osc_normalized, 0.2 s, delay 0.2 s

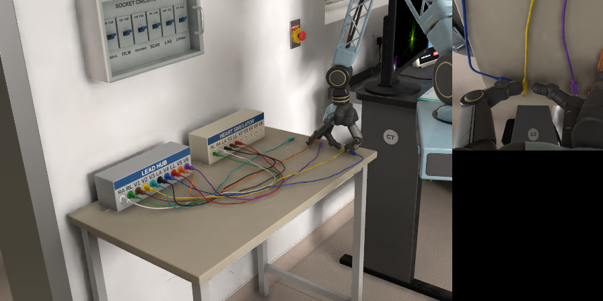R 397 -393 13, -6 -5 -100, 88 -48 -3, 15, tips 0 -20 158, 30 125 157, 0 18 160, -30 125 157. Base. Camera 259 1490 799, 27 -88 -38, -96 -27 -6

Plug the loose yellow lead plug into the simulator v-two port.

[0.067, -0.037, -0.008, -0.033, -0.058, 0.000, 0.80, 0.000, 0.000, 0.000, 0.000, 0.000, 0.000, 0.000, 0.000, 0.000, 0.000, 0.000, 0.000, 0.000, 0.000, 0.000]
